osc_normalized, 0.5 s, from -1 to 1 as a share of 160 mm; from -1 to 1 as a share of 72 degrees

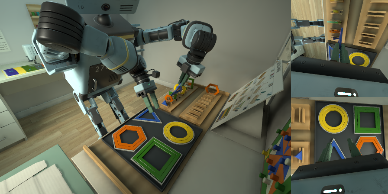R 495 -59 898, 57 -8 -82, 17 -96 22, 48. L 532 112 972, -32 2 -95, 94 -16 -31, 5. Base. Camera 790 -460 1253, -56 65 -51, 76 65 -1

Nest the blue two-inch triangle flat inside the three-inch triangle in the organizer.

[-0.087, 0.151, 0.101, -0.026, -0.124, 0.050, -0.56, -0.018, -0.175, 0.047, 0.018, 0.016, 0.080, 1.00, 0.000, 0.000, 0.000]
